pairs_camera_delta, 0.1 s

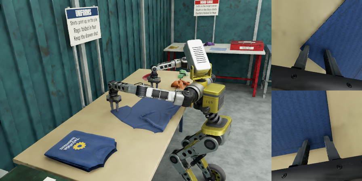R 180 -12 2091, 5 93 37, -88 -13 45, 36. L -167 149 1741, 5 93 37, 88 13 -45, 36. Base. Camera 1620, -5 -93 -37

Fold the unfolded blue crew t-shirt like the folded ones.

R: position x=+0 y=+4 z=+1 | L: position x=+0 y=+3 z=+1 | base forward=+0 left=+0 turn_left=+0.0
